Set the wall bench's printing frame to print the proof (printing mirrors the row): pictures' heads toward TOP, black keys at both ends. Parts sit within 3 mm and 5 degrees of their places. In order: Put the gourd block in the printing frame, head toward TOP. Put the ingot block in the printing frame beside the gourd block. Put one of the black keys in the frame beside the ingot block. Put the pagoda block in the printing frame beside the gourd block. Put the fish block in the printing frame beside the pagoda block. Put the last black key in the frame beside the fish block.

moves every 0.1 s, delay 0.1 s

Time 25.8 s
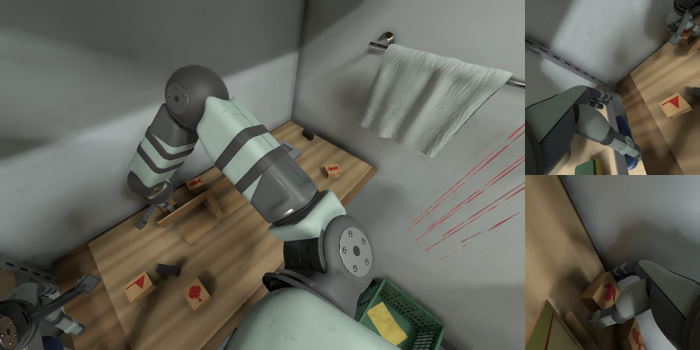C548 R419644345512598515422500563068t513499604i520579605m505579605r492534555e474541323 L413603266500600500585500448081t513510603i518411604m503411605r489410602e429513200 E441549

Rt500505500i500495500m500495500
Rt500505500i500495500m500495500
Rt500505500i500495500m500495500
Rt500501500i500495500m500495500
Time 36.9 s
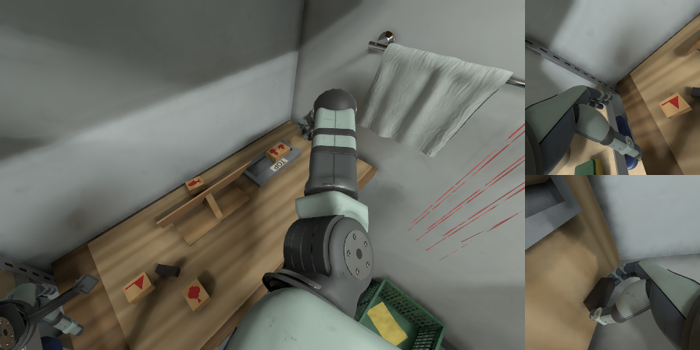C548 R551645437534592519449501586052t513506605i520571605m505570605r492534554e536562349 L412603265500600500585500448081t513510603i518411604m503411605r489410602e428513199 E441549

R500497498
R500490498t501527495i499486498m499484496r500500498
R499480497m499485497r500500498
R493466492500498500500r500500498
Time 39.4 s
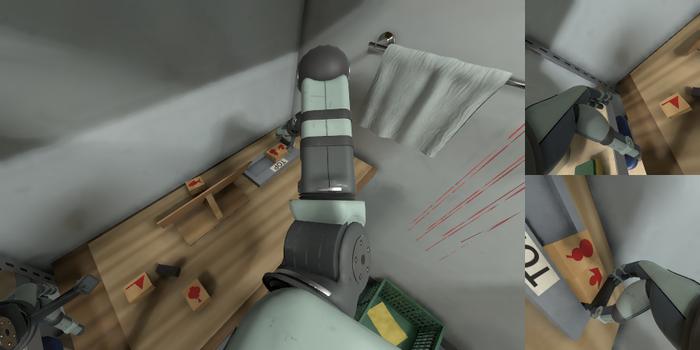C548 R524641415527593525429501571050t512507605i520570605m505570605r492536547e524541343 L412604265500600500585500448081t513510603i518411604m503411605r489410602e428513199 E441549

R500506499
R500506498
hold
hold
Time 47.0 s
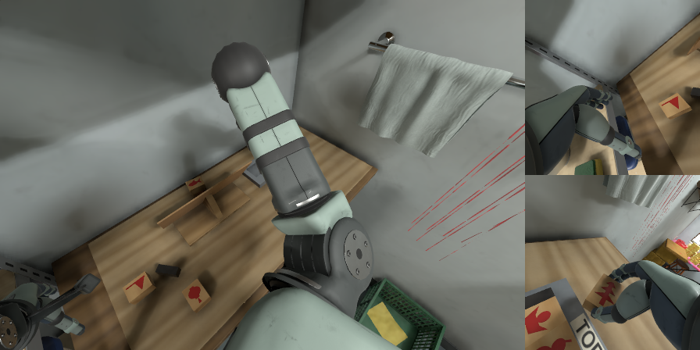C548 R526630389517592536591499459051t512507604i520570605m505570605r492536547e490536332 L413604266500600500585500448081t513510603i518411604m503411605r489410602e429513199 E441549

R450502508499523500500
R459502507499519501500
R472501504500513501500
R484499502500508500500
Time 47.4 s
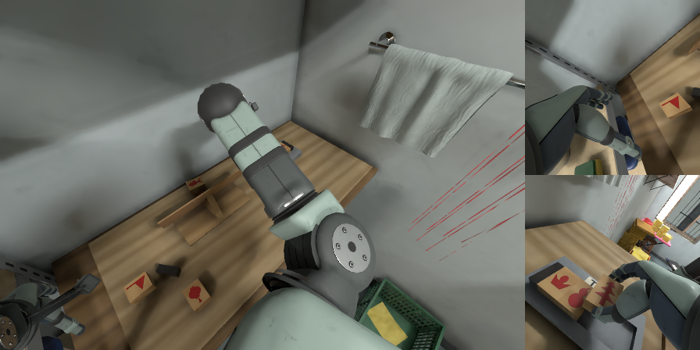C548 R506632394528592528572499431051t512507604i520570605m505570605r492536547e479555335 L413604265500600500585500448081t513510603i518411604m503411605r489410602e429513199 E441549

R492498500500504500500
hold
hold
hold
R502503498501499501500
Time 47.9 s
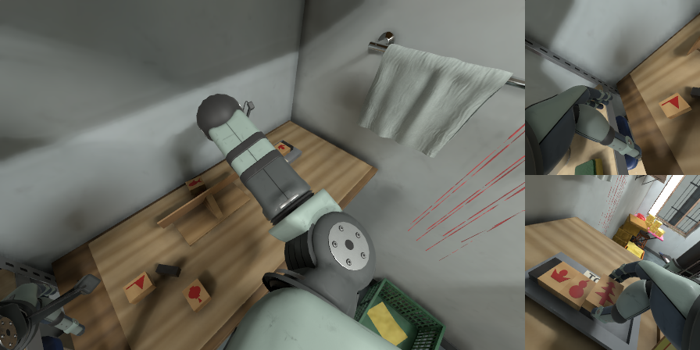C548 R503632394529592527570499428051t512507604i520570605m505570605r492536547e478558335 L413603265500600500585500448081t513510603i518411604m503411605r489410602e429513199 E441549

R503508497502499501500
R503511497t503527495r500501500
R501513498
R500512498
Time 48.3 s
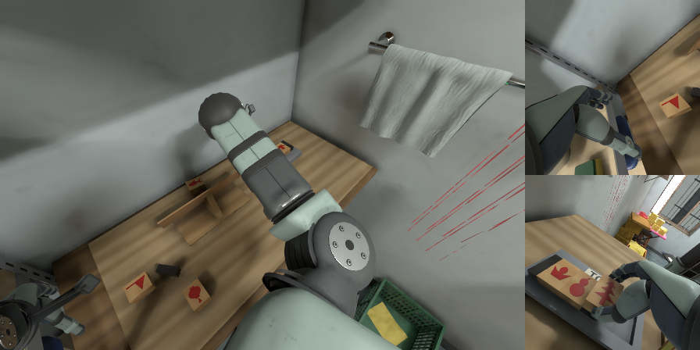C548 R504635394528592528571500429051t512507604i520570605m505570605r492536547e479558336 L413604266500600500585500448081t513510603i518411604m503411605r489410602e429513199 E441549

R500509498
R501507499
R501507499
R501506499
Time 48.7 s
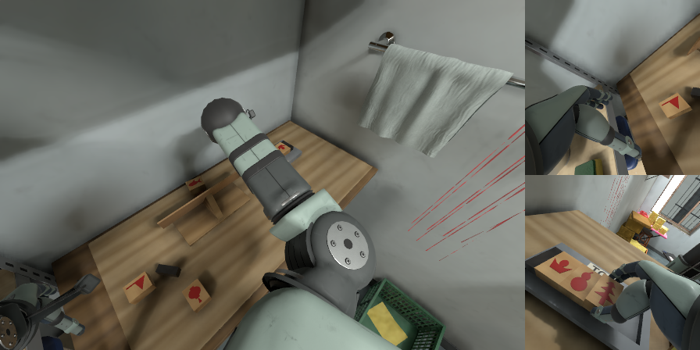C548 R504640394528592528571500429050t513507604i520570605m505570605r492537547e479561337 L413604265500600500585500448081t513510603i518411604m503411605r489410602e429513199 E441549

R502505500
hold
hold
R501500499t501520497i499489499m500490498
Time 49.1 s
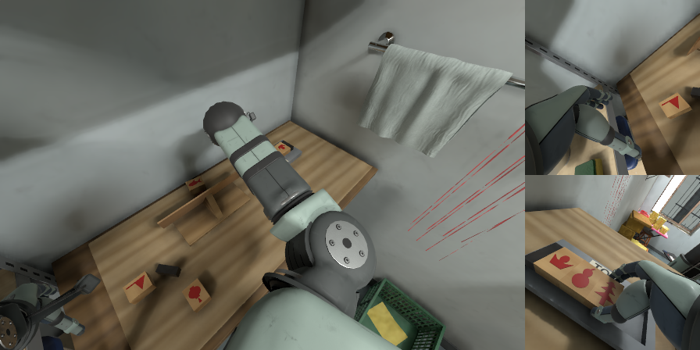C548 R504642394528592528571500429050t513507604i520570605m505570605r492537547e480563338 L413604266500600500585500448081t513510603i518411604m503411605r489410602e429513199 E441549

Rt500507500i500496500m500497500
Rt500499500i500501500m500501500
hold
Ri500501500m500501500
Rt501500500i500501500m500501500
Rt500498500i500503500m500503500
Rt500493500i500507500m500507500r500499502
Rt500491500i500509500m500512500r500498505
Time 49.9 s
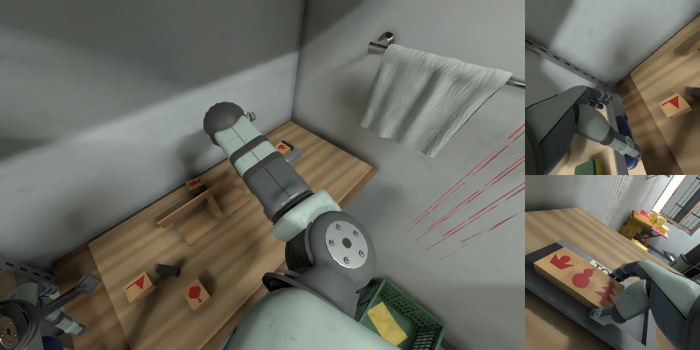C548 R504643394528592528571500429060t513503604i520575605m505574605r492536547e480563338 L413604266500600500585500448081t513510603i518411604m503411605r489410602e429513199 E441549

Rt500493500m500513500r500498505
Rt500497500i500503500m500511499r500498505
Rr500499504
R500498498t500501500m499500500
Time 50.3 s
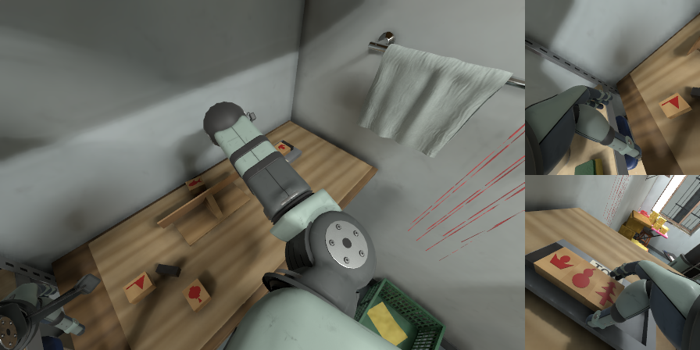C548 R504643394528592528571500429077t513496604i520582605m506588604r492534554e480563338 L413604265500600500585500448081t513510603i518411604m503411605r489410602e429513199 E441549

R500491498m500495501r500500502
R500481498500499500500m500494501
R497470496500493500500
R493464494499484501500
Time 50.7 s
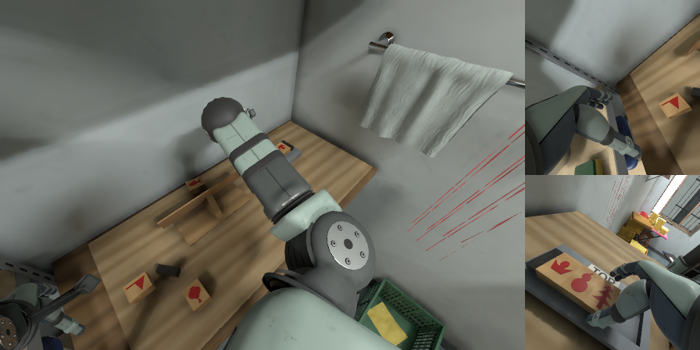C548 R504637394527592529572500431073t513497604i520582605m505583605r492534555e479561337 L413604265500600500585500448081t513510603i518411604m503411605r489410602e429513199 E441549

R489475491499473501500m500499500
R485490489498464501500e491466473
R483498489497460501500e490472473
R483499490497460501500
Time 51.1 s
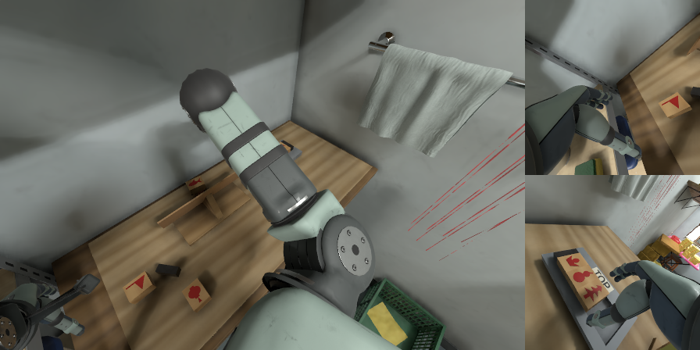C548 R498629391511593534595500469072t513497604i520582605m505582605r492534555e477544328 L413603266500600500585500448081t513510603i518411604m503411605r489410602e429513199 E441549

R482500490496460500500
R482500490496460499500
R482499490497460499500
R482499490497460499500
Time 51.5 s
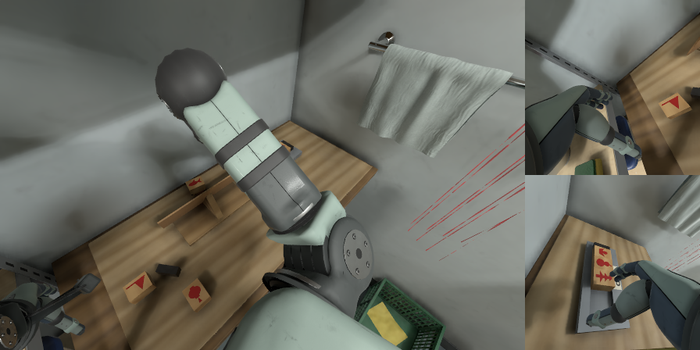C548 R488630386489596527593500537072t513497604i520582605m505582605r492534555e475532315 L413604266500600500585500448081t513510603i518411604m503411605r489410602e429513200 E441549

R482499491497460498500
R481499491498459498500
R481499492498459498500
R481499492498460497500
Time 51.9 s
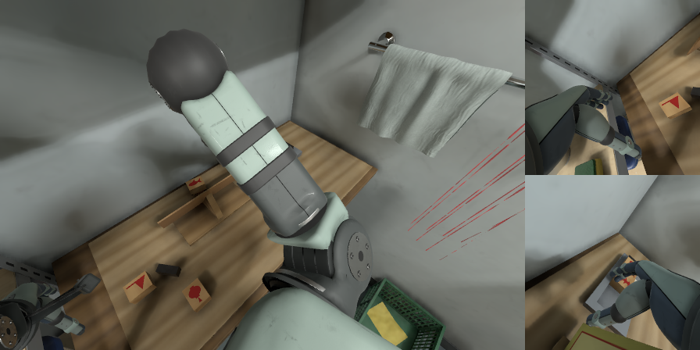C548 R480630383480597515560500580072t513497604i520582605m505582605r492534555e477528312 L413604266500600500585500448081t513510603i518411604m503411605r489410602e429513200 E441549

R481499491499460496500
R481499491500459496500
R481499490500459496500
R481499491500459497500e517499515
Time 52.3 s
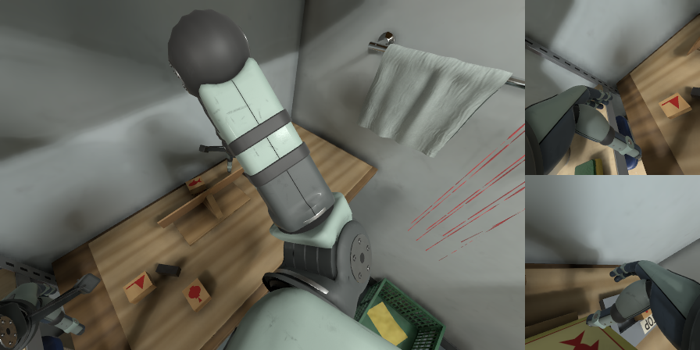C548 R471630379481598501503500600072t513497604i520582605m505582605r492534555e483524314 L413604266500600500585500448081t513510603i518411604m503411605r489410602e429513200 E441549

R480499491501459497500e515502516
R480499490502459496500e515504517
R480499489502459497500e512507517
R480499489503459497500e508510516
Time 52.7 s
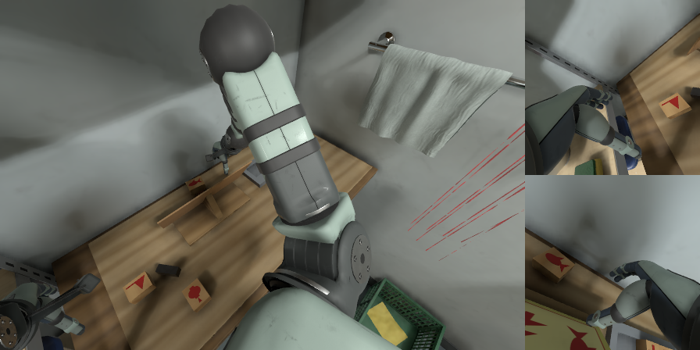C548 R461630374490599492438500579072t513497604i520582605m505582605r492534555e491525322 L413604266500600500585500448081t513510603i518411604m503411605r489410602e429513200 E441549

R480500489503459497500e504512515
R480500488503459498500e500514515
R481499488504459499500
R481500488504460499500
